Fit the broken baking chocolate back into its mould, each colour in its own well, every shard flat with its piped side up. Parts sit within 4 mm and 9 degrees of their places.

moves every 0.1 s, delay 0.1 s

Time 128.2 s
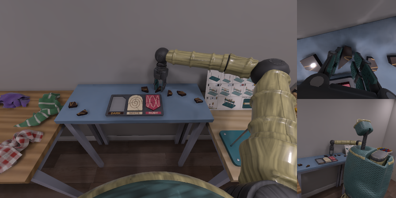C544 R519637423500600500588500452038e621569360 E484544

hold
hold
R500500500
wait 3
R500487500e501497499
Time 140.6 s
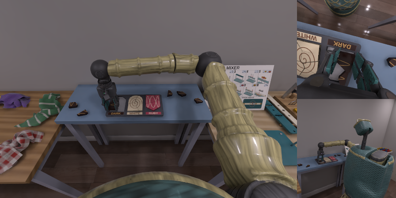C544 R446630372501600500400501504045e566570380 E484544

R500503500
R500504500
R500504500
R500504500
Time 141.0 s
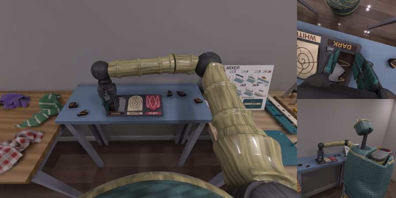C544 R446632373501600499400501503045e566571380 E484544

R499504500
R499504499
R499504499
R499504499
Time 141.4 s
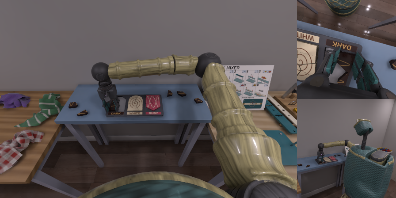C544 R446634372501600500400501503045e566572380 E484544

hold
hold
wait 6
R500500499500500500510
R500500499500500500506
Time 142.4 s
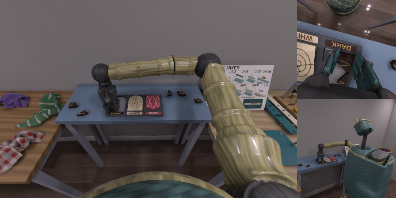C544 R446634372501600500400501503045e565572380 E484544

hold
hold
hold
hold
R500491500
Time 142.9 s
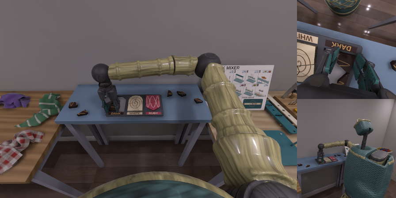C544 R446635372501600500400501503051e566572380 E484544

R499483500500501500508
R496483500500505500500
R491489501500511500500e492496501
R480494503500525500500e482498502
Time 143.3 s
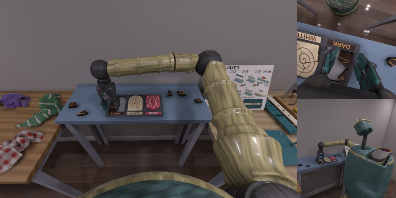C544 R446630372501600500400501505058e565568380 E484544

R470498504500538500500e472497502
R464500505500545500500e464496501
R462499506500549500500e462495500
R462499506501550500500e462495499
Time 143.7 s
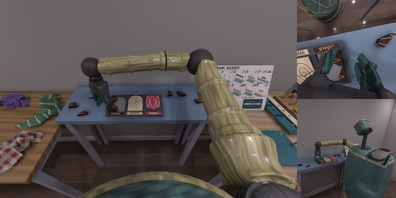C544 R434628374501600499416501554059e554567381 E484544

R462500505501550501500e465498499
R461500505500550501500e463497497
R462500505500550501500e463497496
R462500505501550500500e464500495
